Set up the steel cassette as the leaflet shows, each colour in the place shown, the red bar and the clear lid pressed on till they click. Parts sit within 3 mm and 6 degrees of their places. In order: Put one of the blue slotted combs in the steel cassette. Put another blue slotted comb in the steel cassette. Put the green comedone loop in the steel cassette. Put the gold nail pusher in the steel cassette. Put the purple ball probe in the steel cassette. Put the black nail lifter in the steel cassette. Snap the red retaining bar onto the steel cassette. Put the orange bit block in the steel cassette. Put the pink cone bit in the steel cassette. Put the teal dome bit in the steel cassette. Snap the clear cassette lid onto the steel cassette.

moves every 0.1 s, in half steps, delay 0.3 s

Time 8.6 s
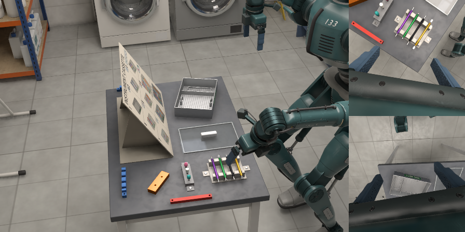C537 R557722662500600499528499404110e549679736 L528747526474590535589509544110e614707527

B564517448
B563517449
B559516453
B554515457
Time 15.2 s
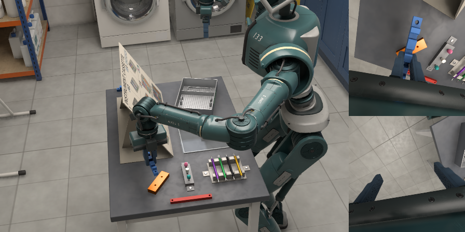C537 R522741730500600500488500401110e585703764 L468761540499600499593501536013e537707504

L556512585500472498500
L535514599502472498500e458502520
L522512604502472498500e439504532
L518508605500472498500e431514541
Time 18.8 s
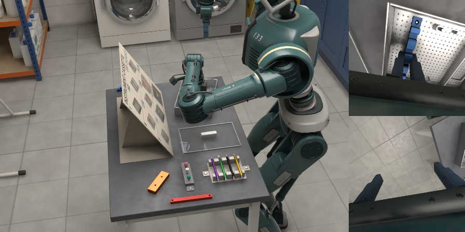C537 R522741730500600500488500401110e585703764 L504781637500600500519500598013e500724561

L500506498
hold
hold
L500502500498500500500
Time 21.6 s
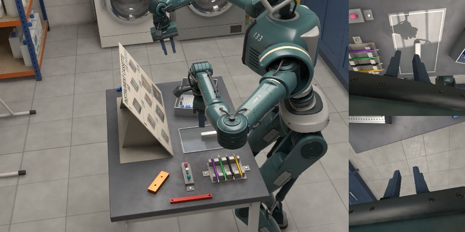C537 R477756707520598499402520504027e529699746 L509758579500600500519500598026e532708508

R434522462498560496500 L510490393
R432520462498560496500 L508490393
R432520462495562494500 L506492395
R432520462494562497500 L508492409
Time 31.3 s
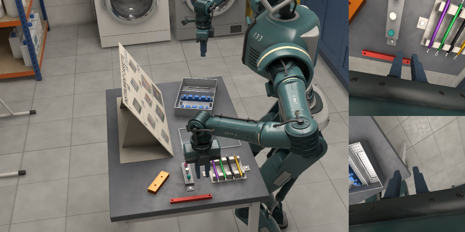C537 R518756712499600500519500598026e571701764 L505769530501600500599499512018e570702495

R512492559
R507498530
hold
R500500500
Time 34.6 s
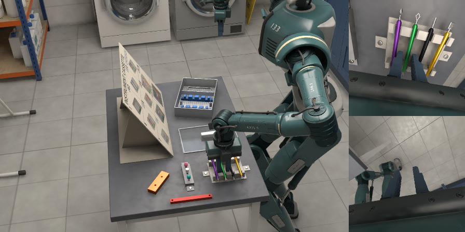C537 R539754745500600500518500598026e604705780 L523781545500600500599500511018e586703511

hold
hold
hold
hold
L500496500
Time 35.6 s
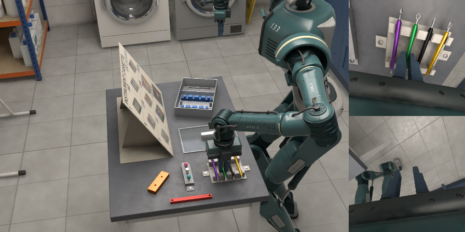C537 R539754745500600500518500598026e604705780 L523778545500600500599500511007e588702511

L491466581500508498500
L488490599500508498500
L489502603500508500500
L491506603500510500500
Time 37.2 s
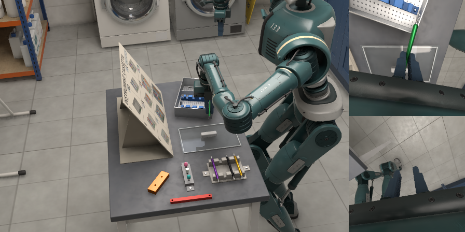C537 R539754745500600500518500598026e604705780 L516768619500600499599500489007e528720548

L493504563500506502500
L495502535
L497500512
L500500500502500500500
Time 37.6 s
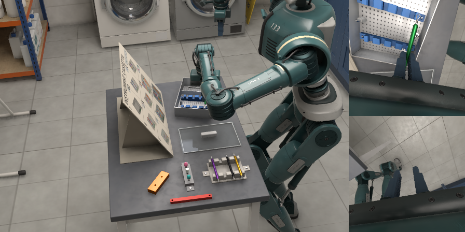C537 R539754745500600500518500598026e604705780 L514769638501600499599499483007e520721565

hold
hold
L500508500
L500518502500502502500
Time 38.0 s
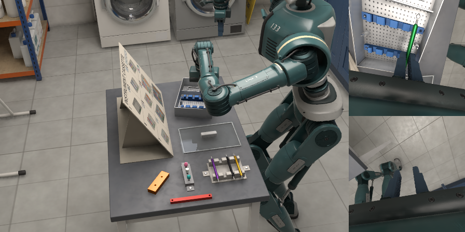C537 R539754745500600500518500598026e604705780 L513769641500600500598500482007e520721566

L502528500
L502532500
L500532500
L500528500
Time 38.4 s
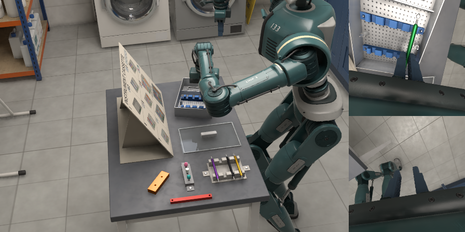C537 R539754745500600500518500598026e604705780 L514772641499600500598501481007e520722566

L500520500
L500514500
L500510500
L500508500
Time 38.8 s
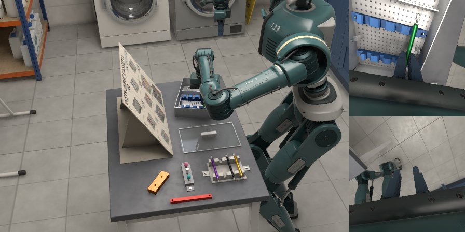C537 R539754745500600500518500598026e604705780 L514778641499600500598501481007e521725566

L500506500
L500506500
hold
hold
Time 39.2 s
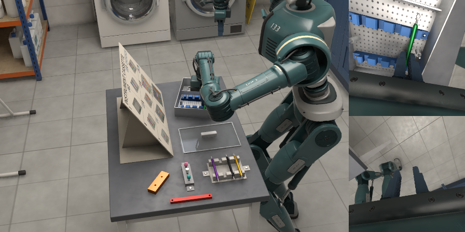C537 R539754745500600500518500598026e604705780 L514780641499600500598501481007e521726566

L500502500500500500510
L500502500500500500508
hold
hold
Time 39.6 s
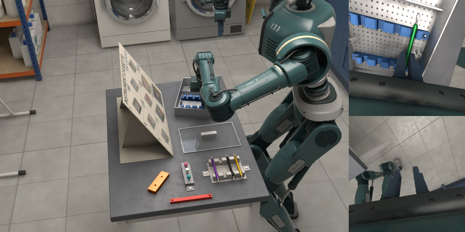C537 R539754745500600500518500598026e604705780 L514781641499600500598501481009e522726566

L500496500
L500478500
L500454498500500500503
L503432488500498500500
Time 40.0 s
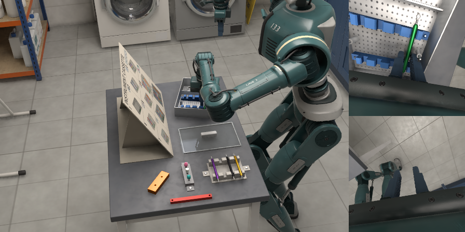C537 R539754745500600500518500598026e604705780 L514781641499600500598501481015e522727566

L508424471500496500500
L515446440500494500500
L522474410500490498500
L525496395500490498500
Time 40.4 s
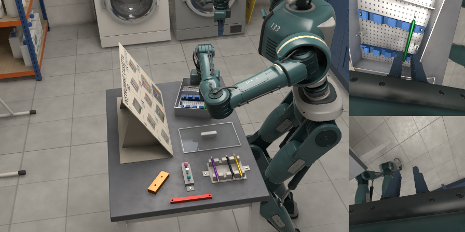C537 R539754745500600500518500598026e604705780 L514768638499600500598501482018e521721563

L527504391500490500500
L527508391500490500500
L527508391498490498500e582478405
L527508393498490498500
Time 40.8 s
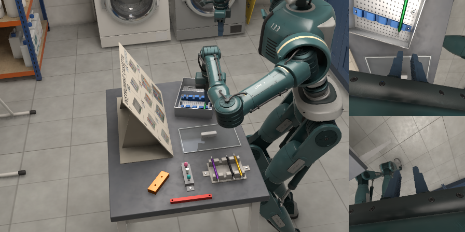C537 R539754745500600500518500598026e604705780 L519765617499600501599501489018e531719543

L527508393500490498500
L527508393500490500500
L527508391500488500500
L527506391498488498500
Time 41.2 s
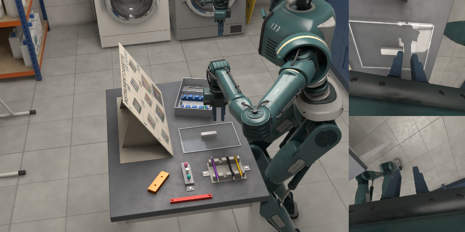C537 R539754745500600500518500598026e604705780 L525767594500600500600500497018e551714523

L527506391498490498500
L527506395500490500500
L525506399500490500500
L522506412498492500500
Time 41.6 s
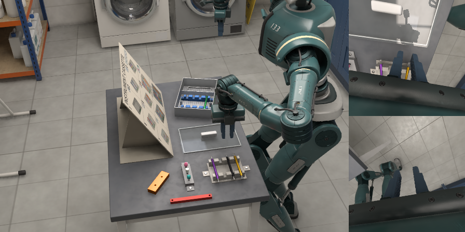C537 R539754745500600500518500598026e604705780 L531768571500600500600500505018e578706512

L516504430498494500500
L509502459500496500500
hold
hold
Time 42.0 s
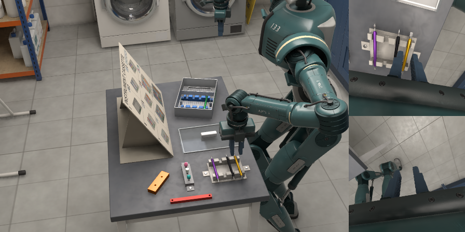C537 R539754745500600500518500598026e604705780 L536769552500600500599500511018e597698511

hold
hold
L500512500
L502524500
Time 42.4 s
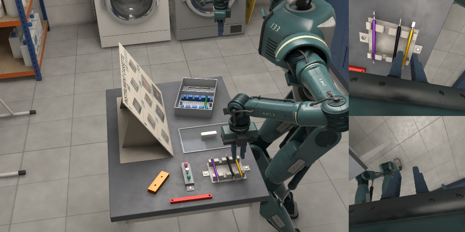C537 R539754745500600500518500598026e604705780 L536770550500600500599500512018e598697511

L502534500498500498500
L500538502
L498534500
L500524498
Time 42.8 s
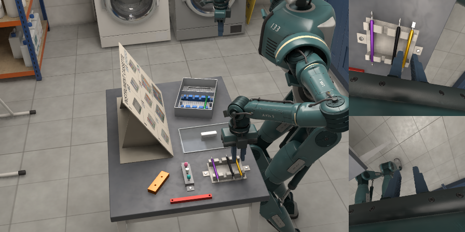C537 R539754745500600500518500598026e604705780 L536774550500600500599500512018e597698511

L500516500
L500510500
L500506500
hold
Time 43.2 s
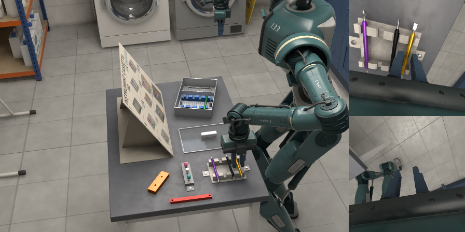C537 R539754745500600500518500598026e604705780 L536780550501600500599499512018e594699511

hold
L500500500500500500482
hold
hold
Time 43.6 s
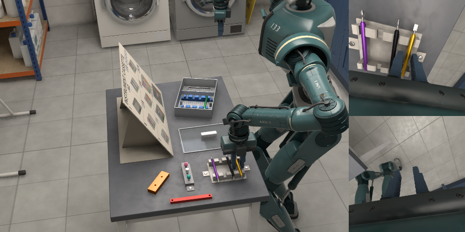C537 R539754745500600500518500598026e604705780 L536780550501600500599499512018e594699511

hold
L500496500
L502480500
L500458502
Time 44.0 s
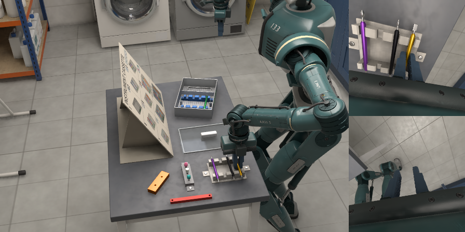C537 R539754745500600500518500598026e604705780 L536780550501600500599499512007e594699511

L497436510500502500500
L492426525500504500500
L483446556500506500500
L475474584502508500500
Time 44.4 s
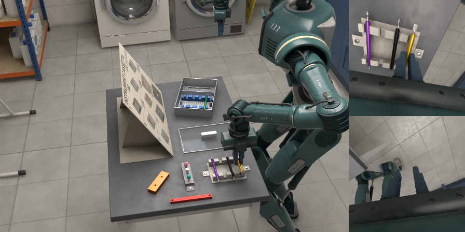C537 R539754745500600500518500598026e604705780 L536772551500600500599500511007e596698511

L470494597502508500500
L469502601500508500500e381546518
L469506603500510500500
L469506601500510500500
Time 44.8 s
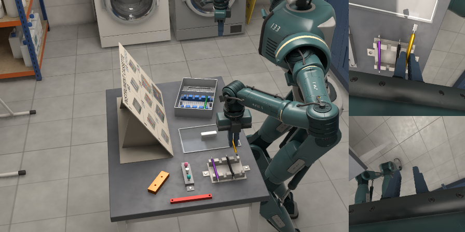C537 R539754745500600500518500598026e604705780 L531765567500600500600500506007e582704511

L471508601500508500500
L471508601502508500500
L469508603502510500500
L469506603500510500500
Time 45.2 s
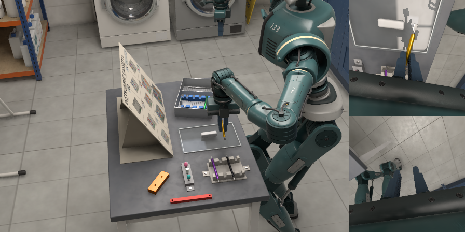C537 R539754745500600500518500598026e604705780 L525766589500600499600500499007e556713520

L471506601500510500500e417514583
L471506601502510502500
L470506599502508502500
L471506601500508500500
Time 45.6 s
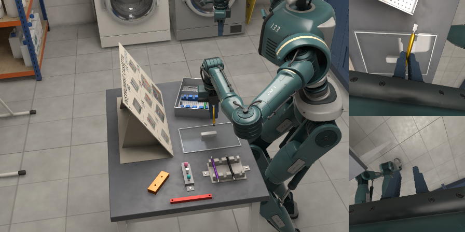C537 R539754745500600500518500598026e604705780 L518767611501600499600499492007e535719538

L470506599500508500500
L470506595502510500500
L475506580502508502500
L481504564502506502500
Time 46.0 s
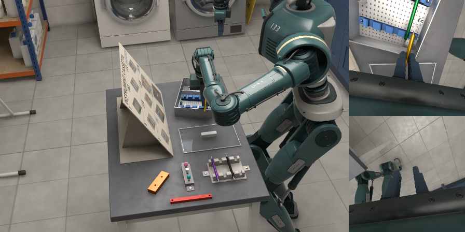C537 R539754745500600500518500598026e604705780 L512769632501600499599499486007e523721559

L489502535
hold
L500500500500500500500
hold
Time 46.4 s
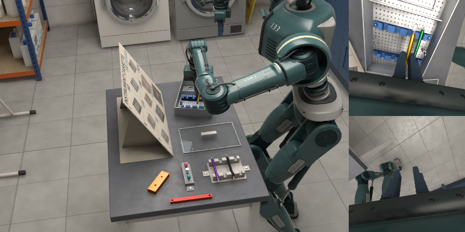C537 R539754745500600500518500598026e604705780 L508769646500600500598500481007e519722572

hold
L500506498500500502500
L500514498
L500524498
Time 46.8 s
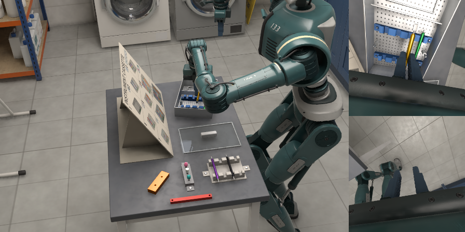C537 R539754745500600500518500598026e604705780 L508770646500600500598500481007e519722572

L500532498
L500532500
L500528500
L500520500
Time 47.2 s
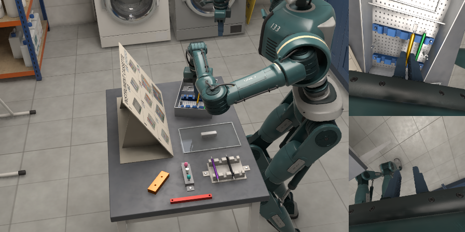C537 R539754745500600500518500598026e604705780 L508774646500600500598500481007e519724571

L500514500500500502500
L500510500
L500508500
L500508500
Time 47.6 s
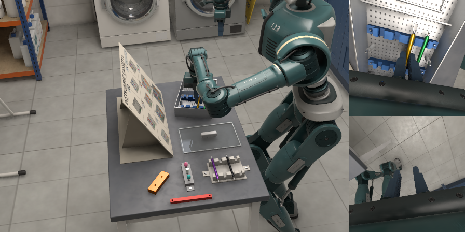C537 R539754745500600500518500598026e604705780 L507779646499600500598501481007e520726571

L500506500
hold
hold
L500502500500500500510
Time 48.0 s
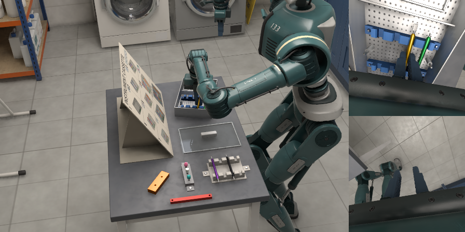C537 R539754745500600500518500598026e604705780 L507780646499600500598501481007e520727571

L500502500500500500508
hold
hold
L500490500
L500470500
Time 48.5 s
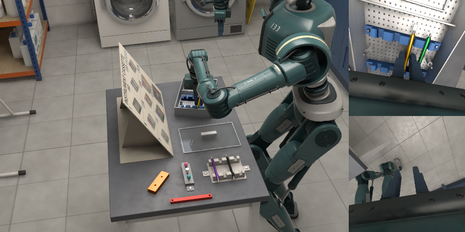C537 R539754745500600500518500598026e604705780 L507781646499600500598501481015e520727571

L500446496500500500503
L501428486e491460489
L503434464500496498500
L506456431500492498500
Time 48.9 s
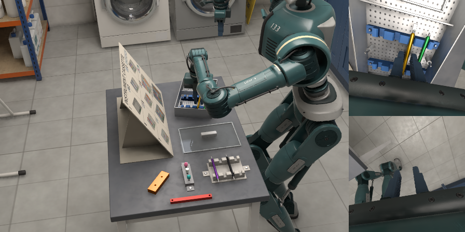C537 R539754745500600500518500598026e604705780 L508776646499600500598501481015e519725571

L508480405500492500500
L509498395500492500500
L509506395500490498500
L509506397500490498500
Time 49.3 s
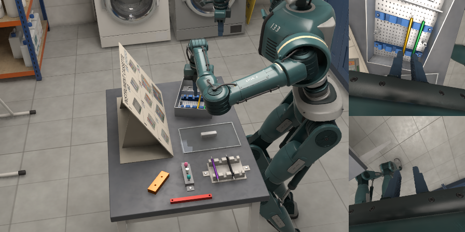C537 R539754745500600500518500598026e604705780 L508765635499600500599501485018e522719558

L509506397498492500500
L509508397498492500500
L507506395500490498500e574482425
L507506397500490498500e578474429
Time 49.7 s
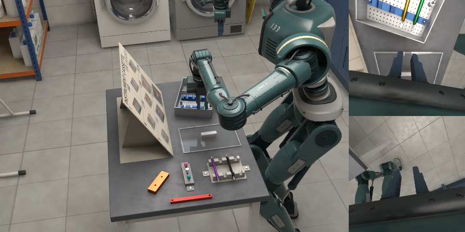C537 R539754745500600500518500598026e604705780 L510765612499600500600501492018e535718538

L509506397498490500500
L509506397498492500500
L509506395500492500500
L509506395500490500500
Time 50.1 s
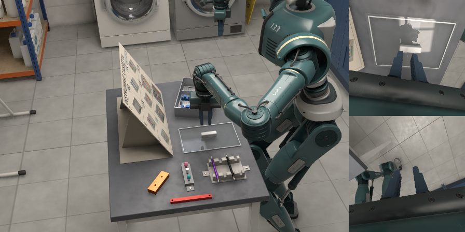C537 R539754745500600500518500598026e604705780 L512767590500600500600500499018e552714523

L509506397500490500500
L507506399500490498500
L508504409500492498500
L508504425498494500500
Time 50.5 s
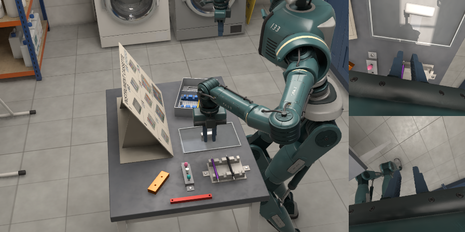C537 R539754745500600500518500598026e604705780 L514768568500600500600500506018e570709514

L504502449
L502502476500498500500
hold
L500500500
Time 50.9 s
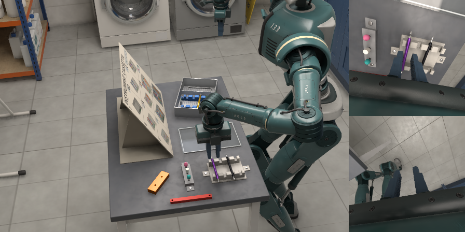C537 R539754745500600500518500598026e604705780 L516769549500600500599500511018e580705511

hold
hold
L500510500498500502500
L502524500
L502534500
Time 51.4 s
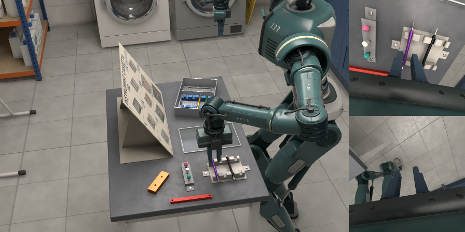C537 R539754745500600500518500598026e604705780 L516769548500600500599500511018e581705511

L500538500
L500534500
L500526500
L500516500
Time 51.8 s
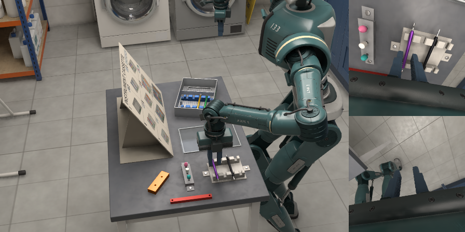C537 R539754745500600500518500598026e604705780 L516775548500600499599501511018e580706511

L500510500
L500506500
hold
hold
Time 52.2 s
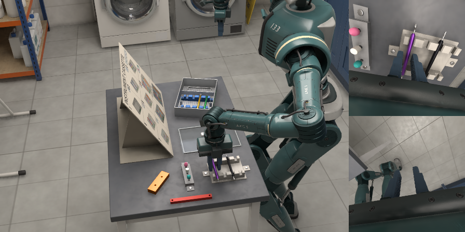C537 R539754745500600500518500598026e604705780 L516780548499600500599501511018e579707512

L500500500498500500482
hold
hold
hold
